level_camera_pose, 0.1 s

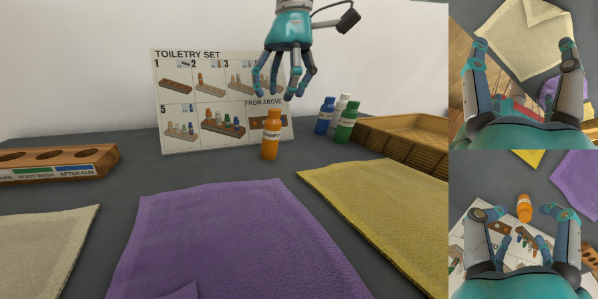R 117 47 351, -1 100 -1, -100 -1 -5, 68, tips 0 -41 123, 41 0 123, 0 40 123, -40 0 123. L -291 19 5, 0 100 -1, -42 1 91, 126, tips 0 73 123, 73 0 123, 0 -73 123, -73 0 123. Base. Head -25 28. Camera 205, 0 46 89, 100 0 0
R529512338499600499400499495068t500500500i500500500m500500500r500500500 L427505251500600499458501591126t500500500i500500500m500500500r500500500 B500500500 E500500

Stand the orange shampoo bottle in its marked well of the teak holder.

L427505251500600499457501590126
